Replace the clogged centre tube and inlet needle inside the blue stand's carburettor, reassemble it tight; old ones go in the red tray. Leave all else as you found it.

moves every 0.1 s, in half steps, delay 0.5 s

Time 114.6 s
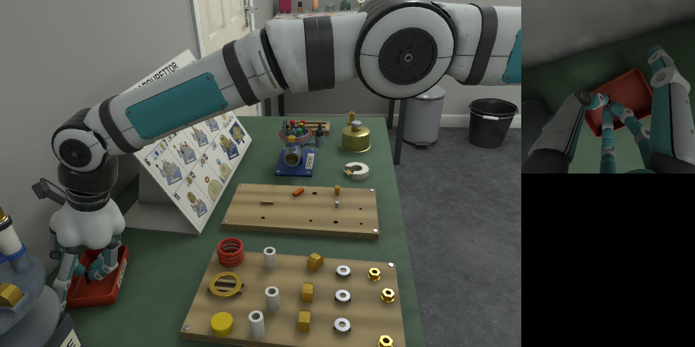C532 R419616369470595502594529519007t500487646i589471646m507508645r493508645l411471645e537530362

Rt500499500r499501500
Rt500497500m502502500r498502500
Ri506498497m502503500r498503500l494498497
Ri513496492m502504501r498503501l488496493
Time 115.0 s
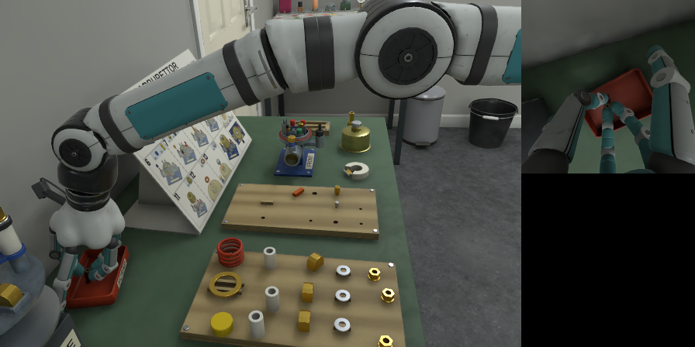C532 R419616369470595502594529519009t500486646i589471646m508509646r492509646l411471645e537530362

Rt500498500i518494488r499503501l487496492
R503492502t500499501i514495490m501503501r499502501l487496492
R503480502i511496491r499502501l490497493
R505468499l492497494
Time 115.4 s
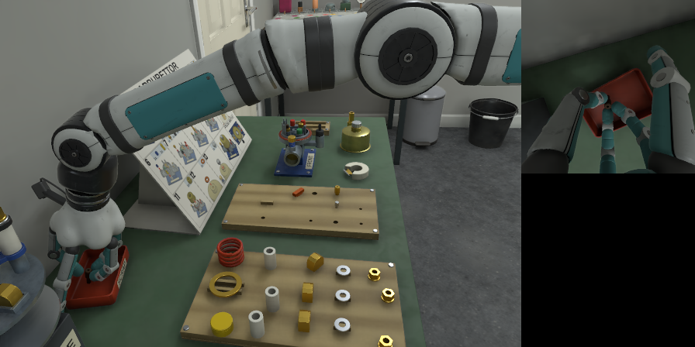C532 R419616369470595502594529519013t500484646i589471645m509510645r491511645l411471645e537530362

R511460493498500499500i504499497l494498495
R525454485499502497500
R545448476499504497500i502499499l498499498
R565440474498504496500
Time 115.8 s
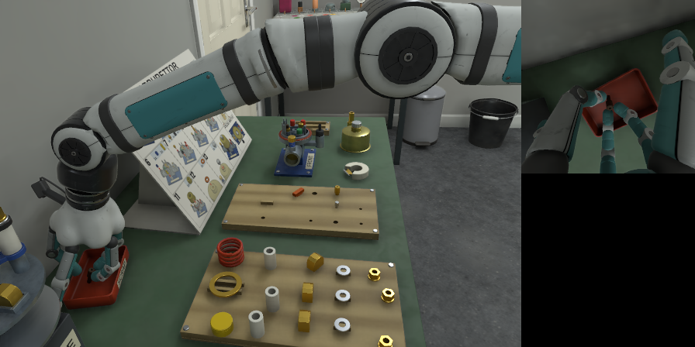C532 R419615369470596502594529519019t500482646i606466634m511514646r490514646l395466636e537530362

R579434482498504496500l498500498
R584432497499506495500
R584432515497506493500l496498496
R583436533497506493500
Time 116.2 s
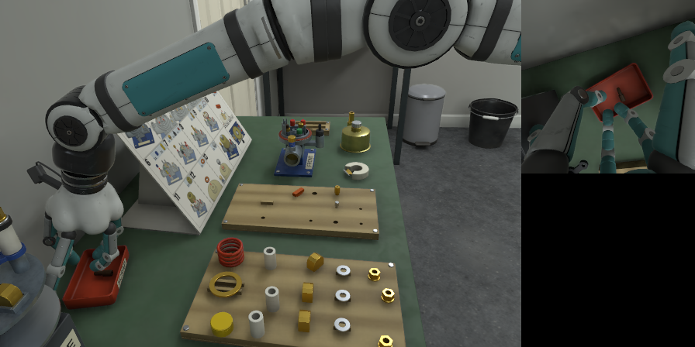C532 R423606367471596502594528518021t500482647i612464630m511515646r489515647l388464630e539521361

R582442547497508493500
R579448555498508492500
R576452564498506492500
R573456569497506493500
